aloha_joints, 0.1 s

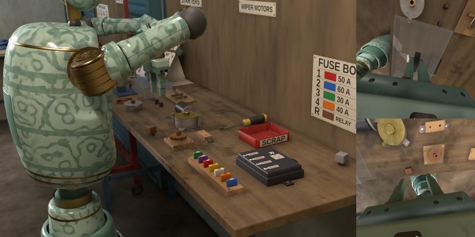R joints 118 -1 -100 101 -100 92 -117, 353 76 1027, 0 0 -100, 13 -99 0, 53. L joints 112 69 -99 121 132 -111 -3, 409 319 1019, 0 0 -100, 100 0 0, 11. Torso joints 312. Base. Camera -155 -1397 1444, 35 88 -32, 92 -38 -5
[1.954, 1.207, -1.727, 2.105, 2.309, -1.942, -0.048, 0.10, 2.054, -0.016, -1.737, 1.765, -1.738, 1.606, -2.034, 0.48, 0.312, 0.000, 0.000, 0.000]

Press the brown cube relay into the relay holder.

[1.955, 1.207, -1.727, 2.105, 2.310, -1.942, -0.048, 0.00, 1.977, -0.112, -1.787, 1.731, -1.790, 1.538, -1.981, 0.44, 0.312, 0.000, 0.000, 0.000]
